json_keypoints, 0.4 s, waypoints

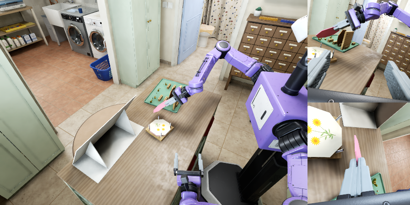R 611 -66 155, 75 15 -65, 66 -27 70, 2. L 468 285 163, 8 -100 6, -99 -7 13, 94. Base. Camera 542 710 868, 14 -73 -67, -98 -19 -1
{"right": {"points": [520.8, -84.0, 232.9, 603.4, -63.4, 147.7, 617.6, -69.1, 162.8]}, "left": {"points": [458.3, 403.9, 155.3, 411.2, 280.6, 170.3, 523.9, 288.4, 155.3]}, "base": [0.0, 0.0, 0.000]}

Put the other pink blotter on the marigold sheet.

{"right": {"points": [477.5, 38.8, 151.1, 588.1, 41.7, 103.4, 594.4, 38.3, 122.1]}, "left": {"points": [458.3, 404.3, 155.2, 411.2, 281.0, 170.2, 523.9, 288.8, 155.3]}, "base": [0.0, 0.1, 0.000]}
